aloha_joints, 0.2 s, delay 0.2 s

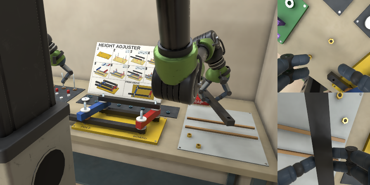R joints 9 14 89 -30 -86 -121, 559 -344 126, -5 9 -99, -33 94 10, 19, tips 0 -18 128, 12 18 131, -12 18 130. L joints 21 8 98 36 -95 110, 516 328 137, -3 4 -100, 57 -82 -5, 43, tips 0 31 130, 12 -30 131, -12 -30 131. Torso joints 734. Base. Camera -315 -298 496, 89 26 -38, 28 -96 2
[0.373, 0.139, 1.712, 0.631, -1.655, 1.927, 0.34, 0.000, 0.031, 0.130, 0.012, -0.030, 0.131, -0.012, -0.030, 0.131, 0.165, 0.246, 1.548, -0.521, -1.501, -2.119, 0.15, 0.000, -0.018, 0.128, 0.012, 0.018, 0.131, -0.012, 0.018, 0.130, 0.734, 0.000, 0.000, 0.000]

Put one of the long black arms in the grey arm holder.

[0.373, 0.138, 1.713, 0.631, -1.655, 1.926, 0.34, 0.000, 0.030, 0.130, 0.012, -0.030, 0.131, -0.012, -0.029, 0.131, 0.333, 0.434, 1.212, -0.567, -1.435, -1.930, 0.04, 0.000, -0.008, 0.122, 0.012, 0.008, 0.126, -0.012, 0.008, 0.126, 0.734, 0.000, 0.000, 0.000]
